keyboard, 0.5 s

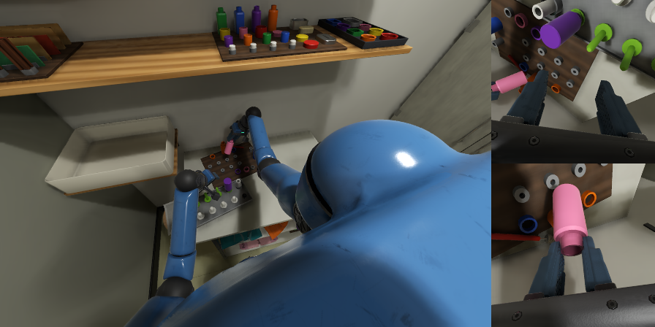R -82 669 699, -54 83 12, -79 -45 -41, 24. L -159 643 392, 13 85 51, -76 41 -49, 57. Base. Head -38 52. Camera 1638, 0 79 61, 100 0 0

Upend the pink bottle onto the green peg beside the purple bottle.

R> a47 r18 s98 k18 e1 j9 x8 L> a57 r32 s48 i14 l15
